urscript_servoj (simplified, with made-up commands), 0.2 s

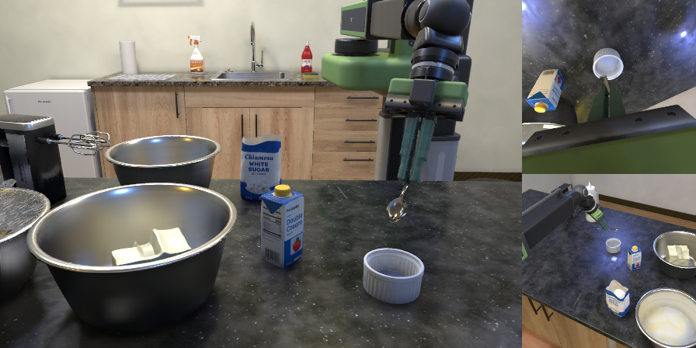R joints -83 260 -14 -67 33, 221 865 177, 28 36 -89, -79 61 0, 6. Torso joints 765. Camera 505 1467 396, -8 -94 -33, -100 9 -1
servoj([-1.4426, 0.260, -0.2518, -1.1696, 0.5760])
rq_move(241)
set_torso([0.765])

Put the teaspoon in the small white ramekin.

servoj([-1.4431, 0.259, -0.2531, -1.1680, 0.5770])
rq_move(254)
set_torso([0.756])
